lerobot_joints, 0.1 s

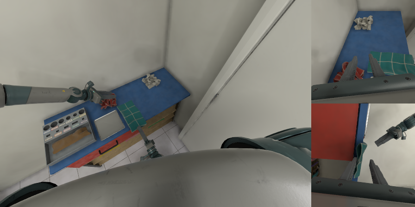R joints -6 3 -51 57 35 57 60, 424 50 784, 93 34 15, -14 -6 99, 45. L joints 86 44 -133 93 -33 -1 -64, 670 204 938, 42 -56 -71, -79 -61 1, 40. Torso joints 898. Base. Head -12 58. Camera 122 -12 1608, 51 -11 -85, -21 -98 0
{"right_j1.pos": -6.5, "right_j2.pos": 2.5, "right_j3.pos": -50.7, "right_j4.pos": 56.6, "right_j5.pos": 35.5, "right_j6.pos": 57.3, "right_j7.pos": 60.1, "right_grip.pos": 35, "left_j1.pos": 85.7, "left_j2.pos": 43.5, "left_j3.pos": -132.8, "left_j4.pos": 92.9, "left_j5.pos": -32.7, "left_j6.pos": -0.5, "left_j7.pos": -63.7, "left_grip.pos": 32, "t1.pos": 897.6, "forward.pos": 0.0, "left.pos": 0.0, "turn_left.pos": 0.0, "pan.pos": -12.0, "tilt.pos": 58.1}

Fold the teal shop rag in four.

{"right_j1.pos": -8.2, "right_j2.pos": 3.6, "right_j3.pos": -49.2, "right_j4.pos": 62.5, "right_j5.pos": 37.0, "right_j6.pos": 51.4, "right_j7.pos": 56.8, "right_grip.pos": 31, "left_j1.pos": 85.7, "left_j2.pos": 43.5, "left_j3.pos": -132.8, "left_j4.pos": 93.0, "left_j5.pos": -32.6, "left_j6.pos": -0.5, "left_j7.pos": -63.7, "left_grip.pos": 32, "t1.pos": 897.6, "forward.pos": 0.0, "left.pos": 0.0, "turn_left.pos": 0.0, "pan.pos": -12.0, "tilt.pos": 58.1}
